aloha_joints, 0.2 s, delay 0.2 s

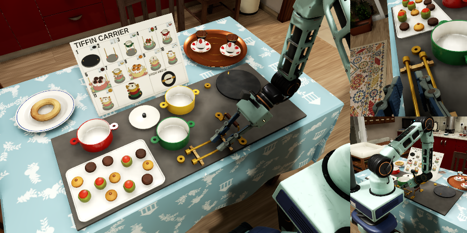R joints 12 53 -3 128 77 55 -2, 356 135 80, 0 80 -60, 100 1 0, 26. Torso joints 390. Base. Camera -50 495 829, 58 -28 -76, -46 -89 -2
[0.208, 0.918, -0.057, 2.232, 1.338, 0.966, -0.028, 0.19, 0.390, 0.000, 0.000, 0.000]

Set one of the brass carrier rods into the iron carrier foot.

[0.174, 0.986, -0.006, 2.212, 1.423, 0.911, -0.076, 0.19, 0.390, 0.000, 0.000, 0.000]
